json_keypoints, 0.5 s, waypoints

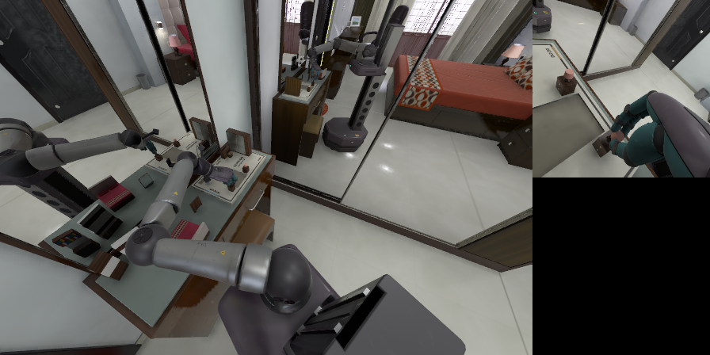R 570 -99 97, 6 -17 -98, -56 -82 11, 9, tips 15 33 124, 23 56 125, 6 58 125, -10 42 56, -22 41 52. Base. Head -38 48. Camera 5 107 772, 53 -41 -75, -61 -79 0
{"arm": {"points": [563.0, -78.6, 215.5, 578.4, -86.7, 95.9, 562.1, -110.6, 98.9], "thumb": [14.8, 33.0, 124.4], "index": [23.3, 56.4, 125.3], "middle": [5.7, 57.7, 125.2], "ring": [-9.9, 42.2, 56.5], "little": [-21.6, 41.2, 51.9]}, "base": [0.0, 0.0, 0.000], "head": [-0.657, 0.843]}

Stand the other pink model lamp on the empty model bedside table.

{"arm": {"points": [561.8, -77.8, 211.3, 575.3, -90.3, 92.3, 564.1, -106.7, 94.4], "thumb": [14.5, 40.2, 122.5], "index": [23.2, 53.4, 124.3], "middle": [5.7, 52.8, 122.4], "ring": [-10.4, 41.7, 56.9], "little": [-21.0, 40.4, 52.7]}, "base": [-0.2, -0.2, 0.000], "head": [-0.655, 0.843]}
